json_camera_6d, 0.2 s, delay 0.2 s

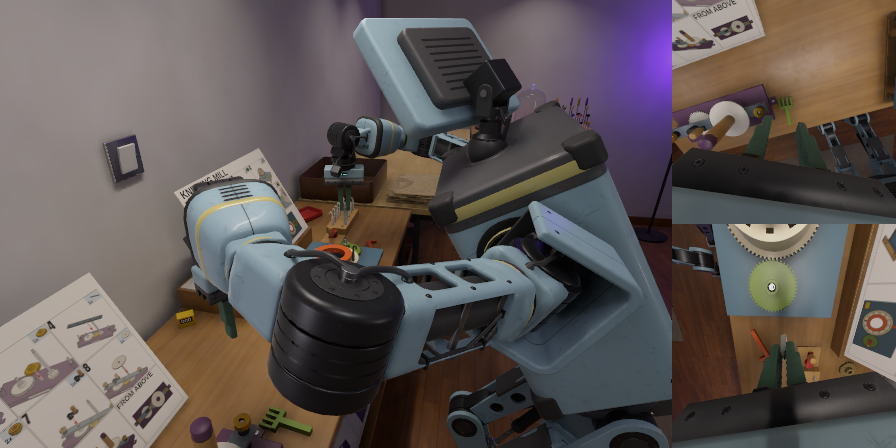R 26 -53 1187, 3 91 42, -100 1 5, 8. L -151 161 650, 4 91 42, 73 -31 61, 34. Base. Camera 620, -4 -91 -41
{"right": {"position": [0.026, -0.053, 1.187], "rotation": [-0.041, 0.416, -0.908, -0.999, 0.008, 0.049], "gripper": 0.008}, "left": {"position": [-0.151, 0.161, 0.650], "rotation": [-0.680, -0.278, 0.678, 0.732, -0.312, 0.606], "gripper": 0.034}, "base": [0.000, 0.000, 0.000]}

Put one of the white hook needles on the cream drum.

{"right": {"position": [0.029, -0.038, 1.126], "rotation": [0.540, 0.334, -0.772, -0.841, 0.251, -0.480], "gripper": 0.005}, "left": {"position": [-0.150, 0.162, 0.650], "rotation": [-0.680, -0.276, 0.679, 0.732, -0.313, 0.605], "gripper": 0.034}, "base": [0.000, 0.000, 0.000]}
